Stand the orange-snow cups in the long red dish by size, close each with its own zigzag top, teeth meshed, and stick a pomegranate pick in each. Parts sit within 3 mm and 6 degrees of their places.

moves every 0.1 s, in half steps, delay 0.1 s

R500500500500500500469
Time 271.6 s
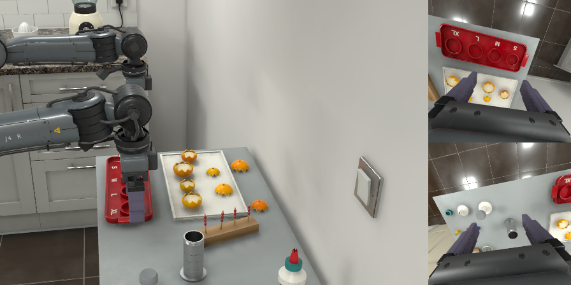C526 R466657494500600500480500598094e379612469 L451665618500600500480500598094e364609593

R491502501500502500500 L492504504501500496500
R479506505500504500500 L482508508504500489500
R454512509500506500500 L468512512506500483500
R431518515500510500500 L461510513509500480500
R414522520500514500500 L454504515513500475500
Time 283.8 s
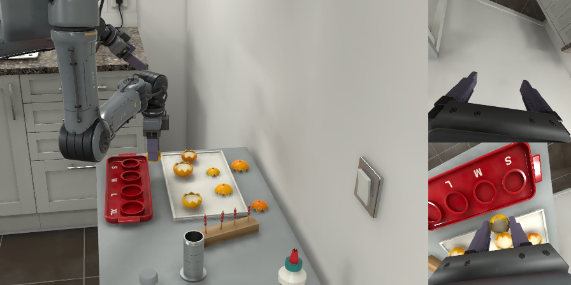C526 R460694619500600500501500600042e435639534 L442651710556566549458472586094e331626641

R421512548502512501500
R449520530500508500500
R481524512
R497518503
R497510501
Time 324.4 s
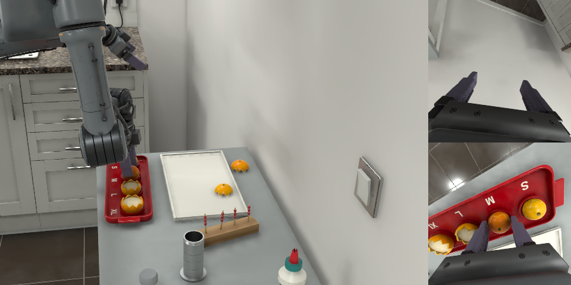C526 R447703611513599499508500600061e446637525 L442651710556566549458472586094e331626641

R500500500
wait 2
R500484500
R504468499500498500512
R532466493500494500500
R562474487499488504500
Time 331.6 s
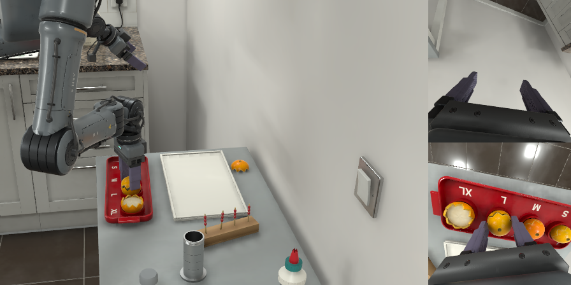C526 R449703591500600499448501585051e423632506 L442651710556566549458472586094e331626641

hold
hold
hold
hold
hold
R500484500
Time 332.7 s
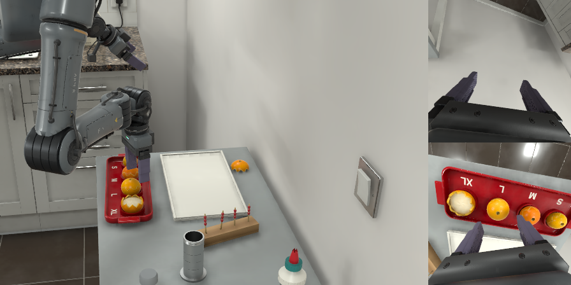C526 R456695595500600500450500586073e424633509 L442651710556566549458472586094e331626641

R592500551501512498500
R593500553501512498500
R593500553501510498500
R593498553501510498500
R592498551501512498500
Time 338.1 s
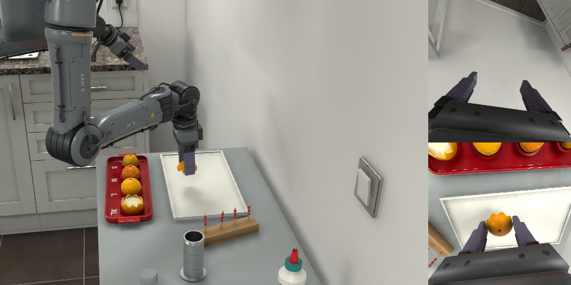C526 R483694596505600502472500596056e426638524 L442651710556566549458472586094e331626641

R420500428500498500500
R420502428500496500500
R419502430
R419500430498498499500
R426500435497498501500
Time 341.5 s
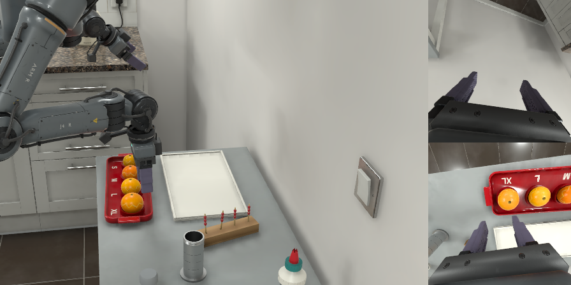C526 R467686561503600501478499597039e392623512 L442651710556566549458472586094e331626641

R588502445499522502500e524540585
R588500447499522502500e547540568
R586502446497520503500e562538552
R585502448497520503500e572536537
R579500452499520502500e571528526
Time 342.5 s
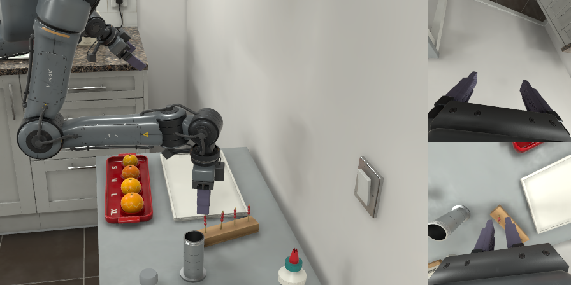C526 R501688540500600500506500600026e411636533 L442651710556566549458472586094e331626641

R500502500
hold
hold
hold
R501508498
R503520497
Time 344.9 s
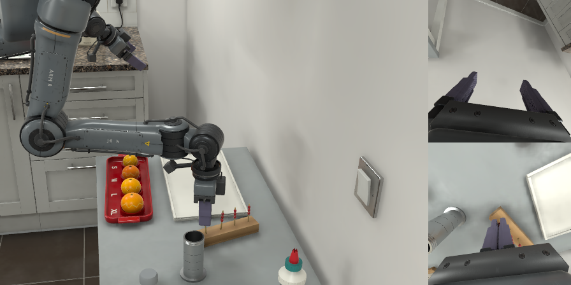C526 R501696540500600500506500600006e412637536 L442651710556566549458472586094e331626641

R497448501
R493438508
R476446536
R460460564501500503500
R447480581
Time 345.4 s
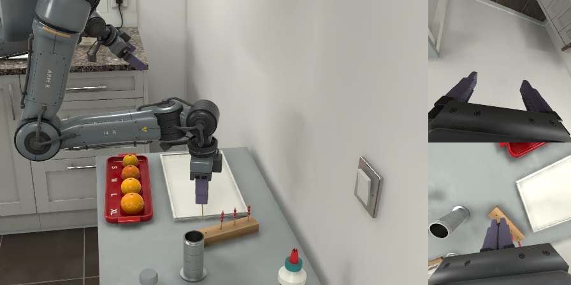C526 R498684545500600500506500600006e410636530 L442651710556566549458472586094e331626641

R444494588
R442500589502500501500
R444500590504500501500
R444502590503500503500
R443500592
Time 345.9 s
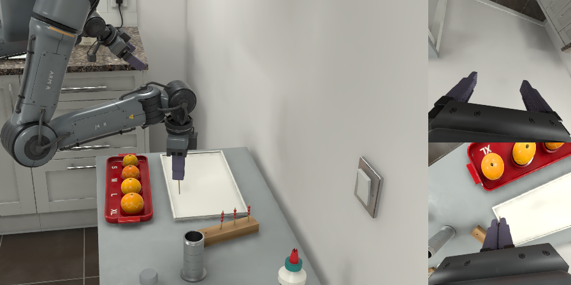C526 R481682571498600501506499600006e410633516 L442651710556566549458472586094e331626641

R443500592
R444500590504500501500
R446502591
R445502593503500503500
R445500593
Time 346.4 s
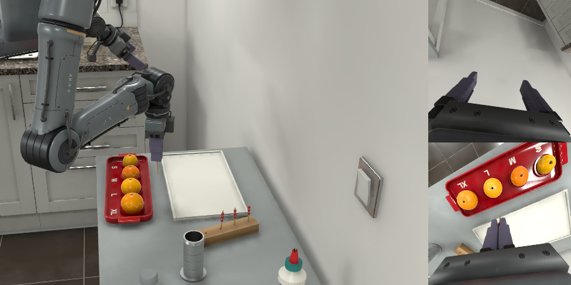C526 R465682596497600502506498600006e423635516 L442651710556566549458472586094e331626641

R443498592
R443500592502500501500
R444500590503500503500
R444500588
R449500581
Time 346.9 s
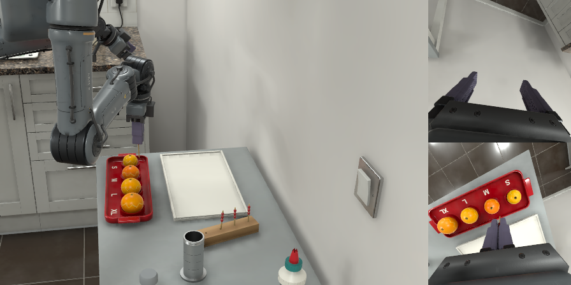C526 R451682618496600503507497600006e431638528 L442651710556566549458472586094e331626641

R466506558502500501500
R483510530
R492510510
R496504505
R499502502
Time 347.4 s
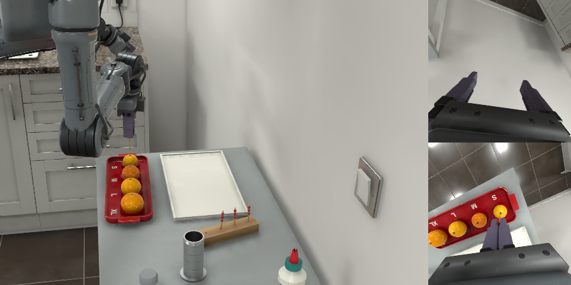C526 R444684629495600504507497600006e432639539 L442651710556566549458472586094e331626641

hold
hold
R500500500
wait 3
R499510502
R499522502499500502500
R501528503
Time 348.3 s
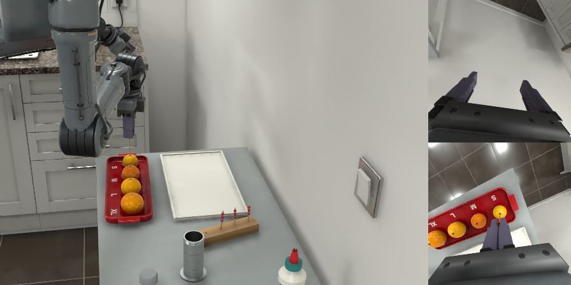C526 R444685629495600504507497600006e432639539 L442651710556566549458472586094e331626641

R501528503
R500524500
R500518500
R500510500
R500504500
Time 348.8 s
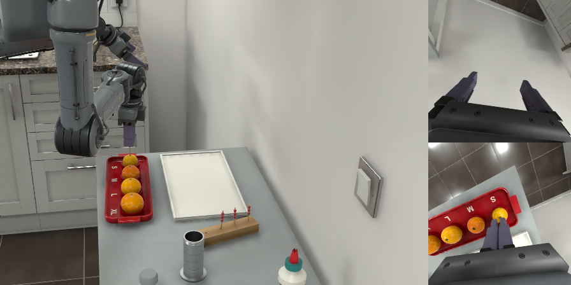C526 R444692630494600503507497600006e430639539 L442651710556566549458472586094e331626641

hold
R501502498500500500504
hold
hold
hold
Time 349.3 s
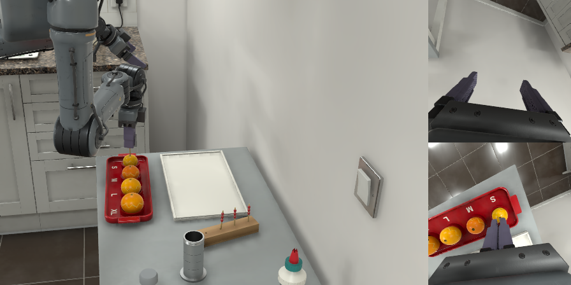C526 R444692629495600504507497600010e429639539 L442651710556566549458472586094e331626641

hold
hold
hold
R499500497
R499500497500500500516
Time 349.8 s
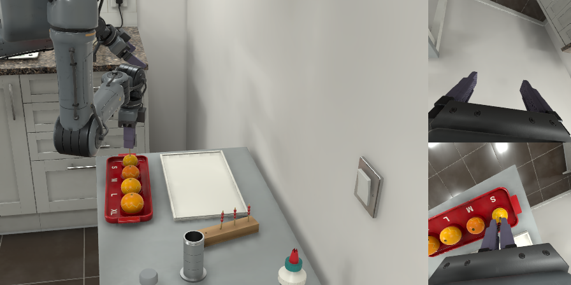C526 R444692629495600504507497600010e429639539 L442651710556566549458472586094e331626641

hold
hold
hold
hold
hold
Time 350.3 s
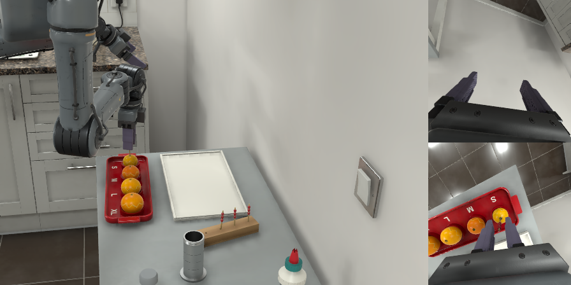C526 R444692629495600504507497600026e429639539 L442651710556566549458472586094e331626641

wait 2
R501484498
R502468494
R513458481
R528458463
R547472441
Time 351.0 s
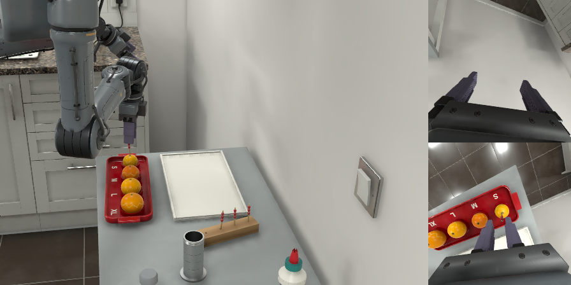C526 R446685626495600504507497600026e431639537 L442651710556566549458472586094e331626641

R559490426499500497500
R564500419
R566502418
R566502418498500499500
R566500420497500497500
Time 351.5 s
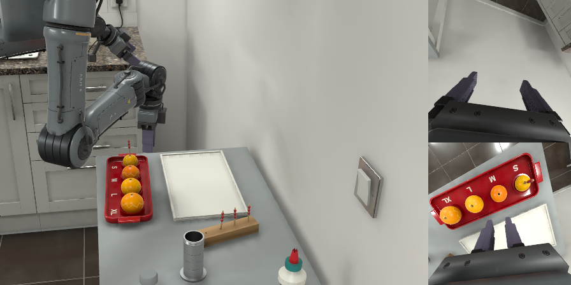C526 R462683605495600504507497600026e426638524 L442651710556566549458472586094e331626641

R566500420
R566500418
R566500420499500497500
R566500420
R567500420
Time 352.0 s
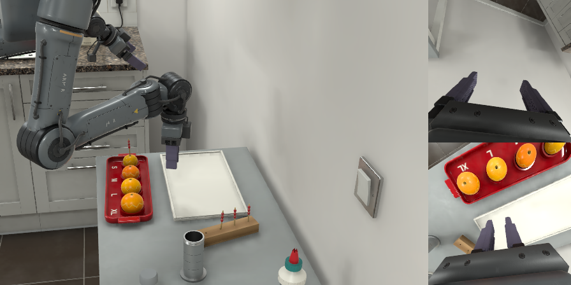C526 R482683581497600503506498600026e415635521 L442651710556566549458472586094e331626641

R566500420496500499500
R566500418
R568500418497500497500
R567502420
R567502422
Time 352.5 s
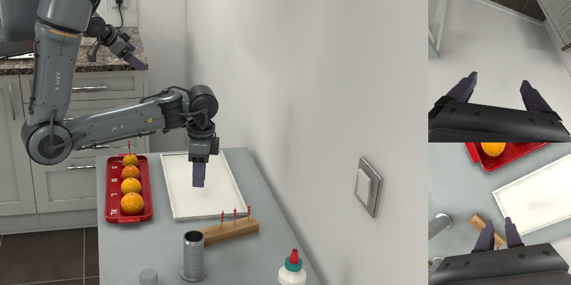C526 R500683558499600501506499600026e416637529 L442651710556566549458472586094e331626641

R561508426499500497500
R553516436
R533522461
R514524484
R503520497
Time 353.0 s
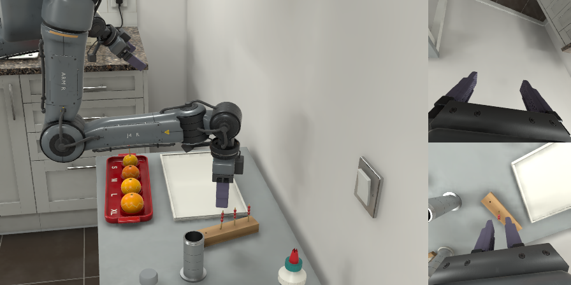C526 R512687544500600501506499600026e422638535 L442651710556566549458472586094e331626641

R500510500
hold
R500502500
hold
hold
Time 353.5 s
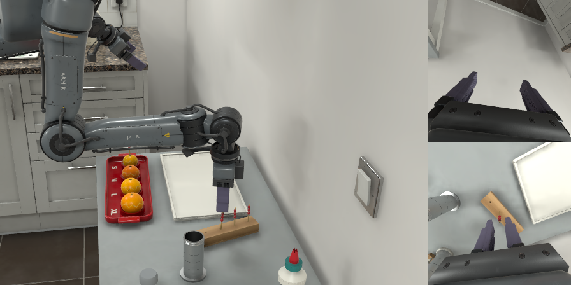C526 R512689544500600500506500600026e422639535 L442651710556566549458472586094e331626641

hold
R499508502
R499518502
R499530502
R500536500
R500532500
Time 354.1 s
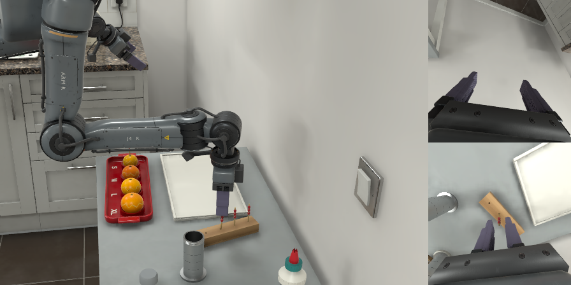C526 R512694544500600500506500600026e422639537 L442651710556566549458472586094e331626641

R500522500
R500510500
R500502500
hold
R500500500500500500481
hold
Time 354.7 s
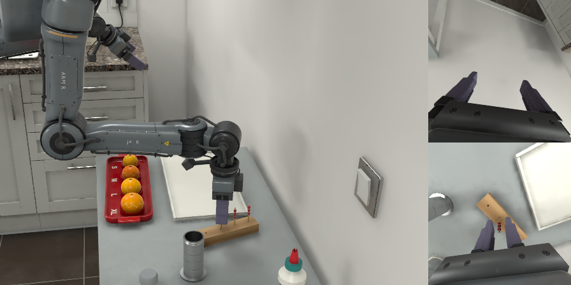C526 R512698544500600500506500600026e422639538 L442651710556566549458472586094e331626641

hold
hold
hold
hold
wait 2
R502484501
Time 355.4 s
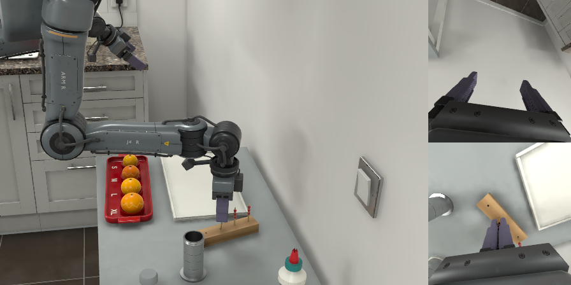C526 R512698544500600500506500600007e422639538 L442651710556566549458472586094e331626641

R502468501
R500450500
R496438505
R476440525
R451452548501500498500
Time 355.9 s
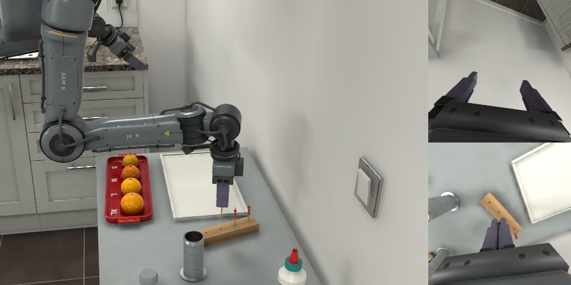C526 R511686545500600500506500600007e422638535 L442651710556566549458472586094e331626641

R434474565
R427494571
R428500576
R428500576503502499500
R428500576
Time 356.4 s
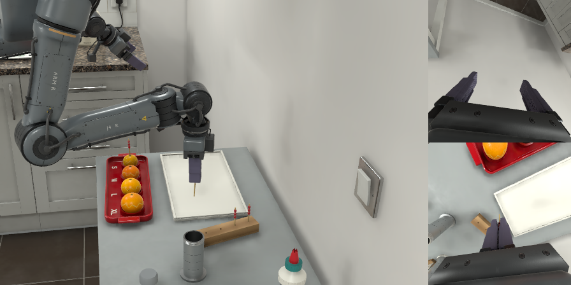C526 R493681564501600500506500600007e413635524 L442651710556566549458472586094e331626641

R426502575503500499500
R428502576
R427500578503500499500
R427500578
R427500578503500499500
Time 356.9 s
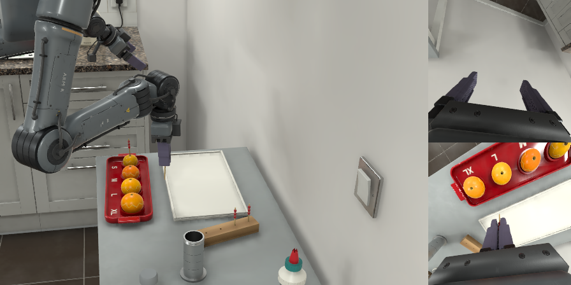C526 R470681587503600502507498600007e421633510 L442651710556566549458472586094e331626641

R427502578503500499500
R428500576503500499500
R428500574503500499500
R435502568
R456508550
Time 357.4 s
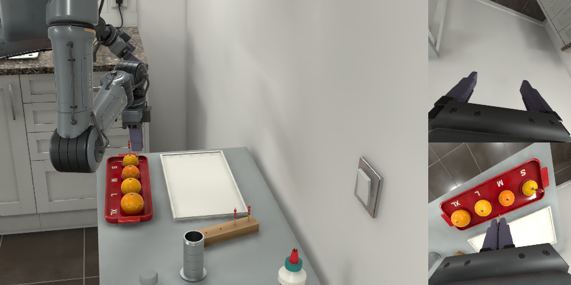C526 R450681606505600503507497600007e437636515 L442651710556566549458472586094e331626641

R479512529
R491510512
R496504505
R501502503501500498500
hold
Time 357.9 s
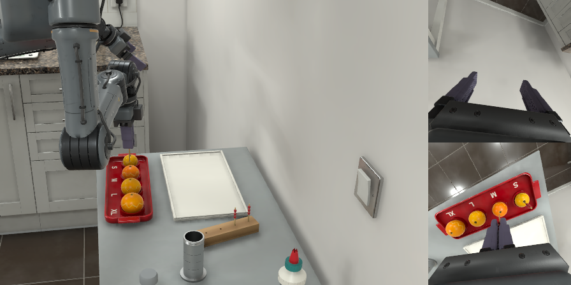C526 R446683610505600503507496600007e438637519 L442651710556566549458472586094e331626641

R502500501
hold
hold
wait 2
R500510500
R499522502501500498500
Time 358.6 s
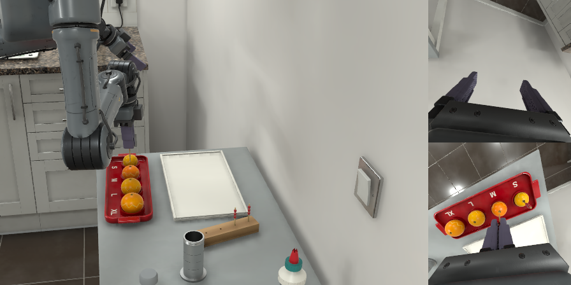C526 R447684610505600503507496600007e438636519 L442651710556566549458472586094e331626641

R499530502
R499532502
R499526502
R500518500
R501510498
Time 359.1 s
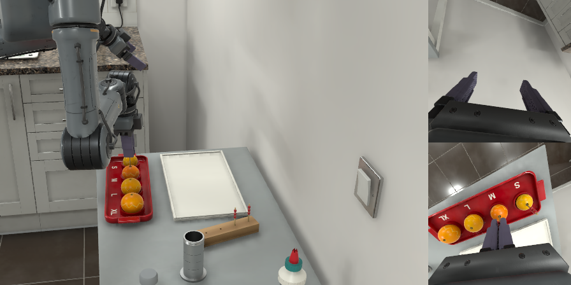C526 R447691611506600504507496600007e438636519 L442651710556566549458472586094e331626641

R501506498
hold
R500500500500500500504
hold
hold
R501500498
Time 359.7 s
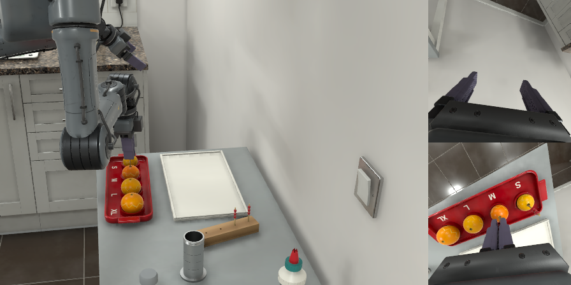C526 R447692611506600504507496600010e438636518 L442651710556566549458472586094e331626641

R499500497500500500515
hold
hold
hold
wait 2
R501486498
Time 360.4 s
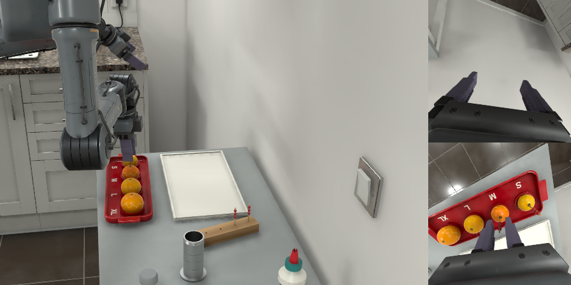C526 R447692610506600504507496600026e438636518 L442651710556566549458472586094e331626641

R504468495500500500503
R516458485
R534456472
R556472452497500501500
R573492439497500503503
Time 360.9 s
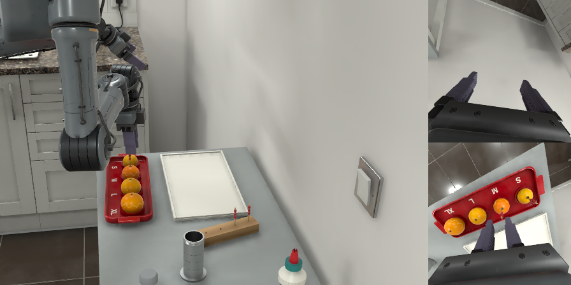C526 R452682606506600504507496600026e435635513 L442651710556566549458472586094e331626641

R579500435499500502503
R580500433499500502503
R580500431497500501503
R582500434
R582500434
